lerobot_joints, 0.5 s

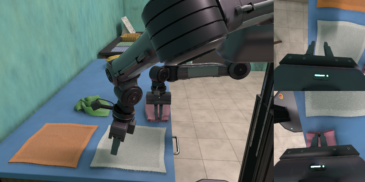R joints -19 -5 -4 109 -39 -91 -50, 339 -111 779, 0 10 -99, 100 1 0, 8. L joints 84 45 -115 104 -54 -24 145, 474 190 845, 26 0 -97, -1 -100 0, 32. Torso joints 784. Base. Camera 324 715 1285, 12 -91 -41, -99 -12 -4
{"right_j1.pos": -18.6, "right_j2.pos": -5.4, "right_j3.pos": -4.2, "right_j4.pos": 109.4, "right_j5.pos": -38.7, "right_j6.pos": -90.7, "right_j7.pos": -49.6, "right_grip.pos": 7, "left_j1.pos": 84.2, "left_j2.pos": 44.9, "left_j3.pos": -115.2, "left_j4.pos": 104.4, "left_j5.pos": -53.5, "left_j6.pos": -23.5, "left_j7.pos": 144.7, "left_grip.pos": 29, "t1.pos": 784.4, "forward.pos": 0.0, "left.pos": 0.0, "turn_left.pos": 0.0}

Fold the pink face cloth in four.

{"right_j1.pos": -19.8, "right_j2.pos": -3.7, "right_j3.pos": -8.0, "right_j4.pos": 110.6, "right_j5.pos": -22.6, "right_j6.pos": -90.5, "right_j7.pos": -61.7, "right_grip.pos": 6, "left_j1.pos": 84.2, "left_j2.pos": 44.9, "left_j3.pos": -115.2, "left_j4.pos": 104.4, "left_j5.pos": -53.5, "left_j6.pos": -23.5, "left_j7.pos": 144.7, "left_grip.pos": 29, "t1.pos": 784.3, "forward.pos": 0.0, "left.pos": -0.1, "turn_left.pos": 0.0}
